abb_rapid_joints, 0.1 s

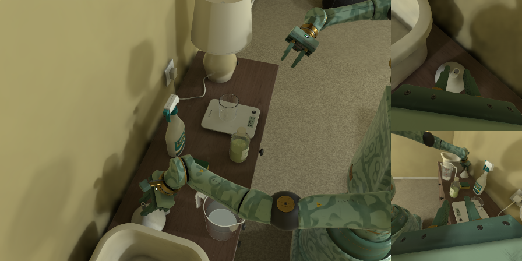R joints 54 94 -54 112 -33 58 -126, 436 -301 260, 32 89 -32, 91 -18 38, 36. L joints 86 19 -82 37 64 -69 -100, 769 326 99, 54 34 -77, 52 -86 -1, 32. Torso joints 290. Camera 470 672 998, 21 -59 -78, -95 -31 -2
T_ROB_R: MoveAbsJ [53.5,93.6,-53.8,112.3,-33.3,58.2,-126.2], vmax, fine, tool0;
T_ROB_R: g_MoveTo 36.2;
T_ROB_L: MoveAbsJ [86.0,18.8,-81.7,36.6,63.7,-69.2,-100.3], vmax, fine, tool0;
T_ROB_L: g_MoveTo 32.2;
Set_torso [289.8];

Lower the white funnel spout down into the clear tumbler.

T_ROB_L: MoveAbsJ [85.9,18.5,-81.7,35.6,63.4,-68.3,-100.9], vmax, fine, tool0;
